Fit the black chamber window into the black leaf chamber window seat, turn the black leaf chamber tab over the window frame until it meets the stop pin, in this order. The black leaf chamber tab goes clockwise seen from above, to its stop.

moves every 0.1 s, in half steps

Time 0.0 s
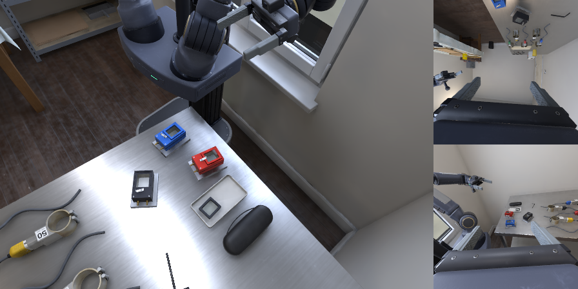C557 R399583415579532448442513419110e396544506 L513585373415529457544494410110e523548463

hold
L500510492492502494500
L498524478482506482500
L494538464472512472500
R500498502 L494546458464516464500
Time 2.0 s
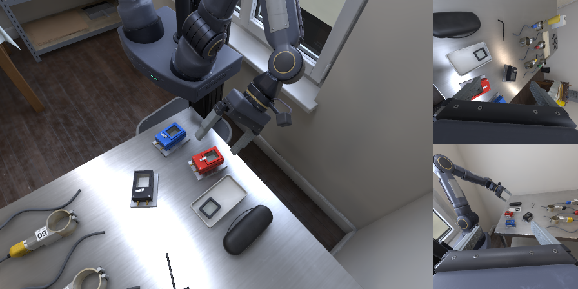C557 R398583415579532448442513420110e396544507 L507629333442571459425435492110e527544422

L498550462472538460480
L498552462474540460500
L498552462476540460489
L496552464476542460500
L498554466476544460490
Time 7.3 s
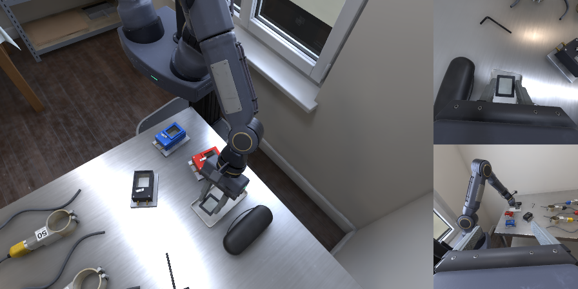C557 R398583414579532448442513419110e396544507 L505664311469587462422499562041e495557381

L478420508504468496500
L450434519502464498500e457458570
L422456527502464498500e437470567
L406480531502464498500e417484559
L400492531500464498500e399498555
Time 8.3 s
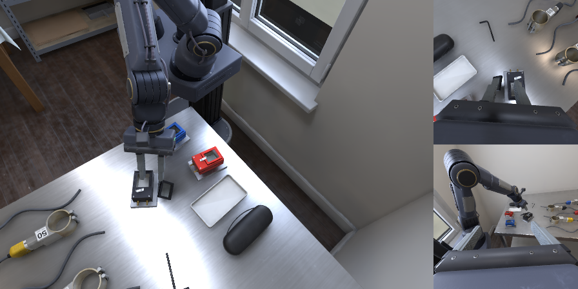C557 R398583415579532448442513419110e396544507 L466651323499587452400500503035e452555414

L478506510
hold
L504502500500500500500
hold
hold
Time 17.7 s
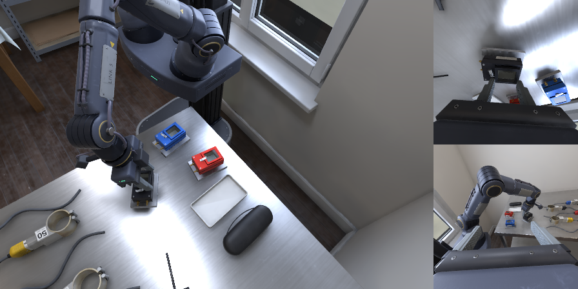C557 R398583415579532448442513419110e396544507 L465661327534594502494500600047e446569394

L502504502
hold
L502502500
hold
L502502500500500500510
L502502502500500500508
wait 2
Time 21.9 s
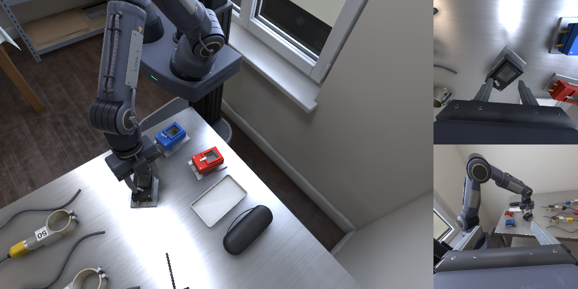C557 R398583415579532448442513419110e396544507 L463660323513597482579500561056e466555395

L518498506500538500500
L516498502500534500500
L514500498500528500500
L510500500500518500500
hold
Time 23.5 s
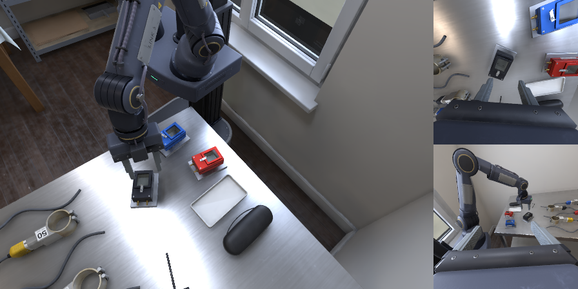C557 R398583415579532448442513419110e396544507 L465647325508597479593501537055e478548400

L496426512
L498430512
L498440508
L498458508
L498478504
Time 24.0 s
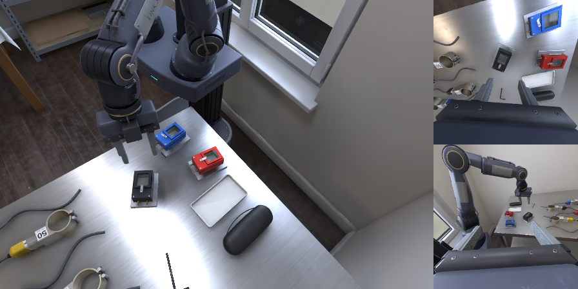C557 R398583415579532448442513419110e396544507 L464631327508597479593500537055e485544406

hold
hold
L502500502
hold
hold
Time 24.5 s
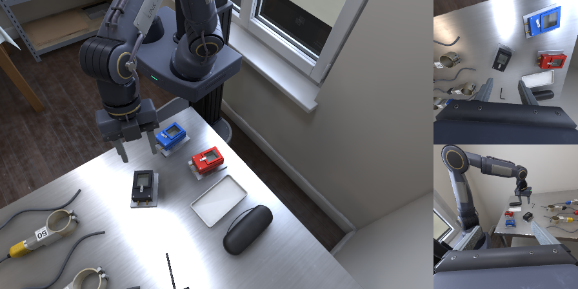C557 R398583415579532448442513419110e396544507 L464631327508598479593500537055e486544407

hold
hold
hold
hold
hold
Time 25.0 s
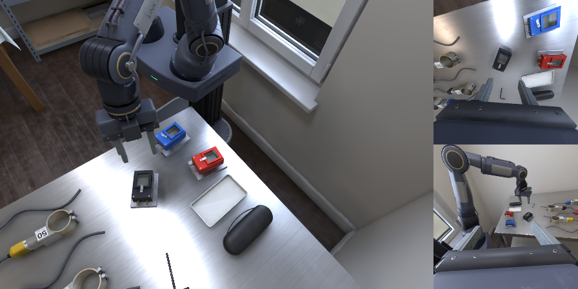C557 R398583415579532448442513419110e396544507 L464631327508598479593500537055e486544407

done
